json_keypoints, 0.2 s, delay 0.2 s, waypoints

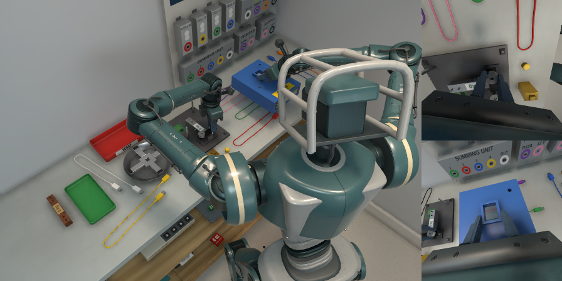R 585 -73 180, 62 34 -71, 49 -87 1, 41. L 475 167 68, 0 0 -100, -99 -14 0, 23. Base. Camera -384 357 1003, 64 -14 -76, -23 -97 -2
{"right": {"points": [511.3, -113.5, 265.8, 570.2, -46.4, 180.1, 600.0, -99.3, 180.6]}, "left": {"points": [475.4, 166.6, 187.8, 454.1, 163.9, 67.8, 496.7, 169.9, 67.8]}, "base": [0.0, 0.0, 0.000]}

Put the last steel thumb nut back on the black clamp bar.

{"right": {"points": [512.0, -115.4, 265.3, 572.7, -50.9, 180.4, 598.1, -95.0, 180.2]}, "left": {"points": [474.3, 164.6, 185.9, 465.0, 168.2, 65.9, 483.9, 161.5, 65.9]}, "base": [-0.2, 0.0, 0.000]}
